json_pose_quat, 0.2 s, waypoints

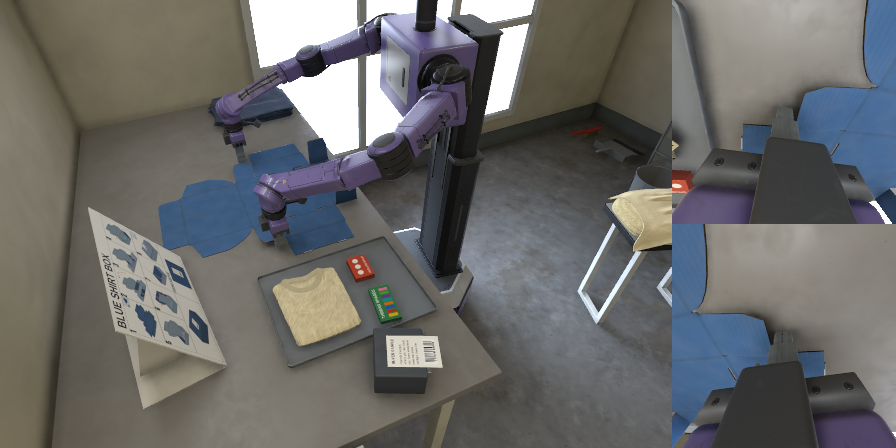R 657 -223 21, -2 9 -100, 15 -98 -10, 0. L 580 272 21, 1 -10 -100, 15 -98 10, 0. Base. Camera 594 1207 894, -15 -73 -66, -97 24 -5
{"right": {"position": [0.657, -0.223, 0.021], "rotation": [0.048, -0.996, -0.078, 0.005], "gripper": 0.000}, "left": {"position": [0.580, 0.272, 0.021], "rotation": [0.049, 0.996, 0.077, 0.002], "gripper": 0.000}, "base": [0.000, 0.000, 0.000]}

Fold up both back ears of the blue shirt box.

{"right": {"position": [0.655, -0.209, 0.015], "rotation": [0.026, -0.997, -0.078, 0.004], "gripper": 0.005}, "left": {"position": [0.583, 0.259, 0.014], "rotation": [0.027, 0.997, 0.077, 0.001]}}
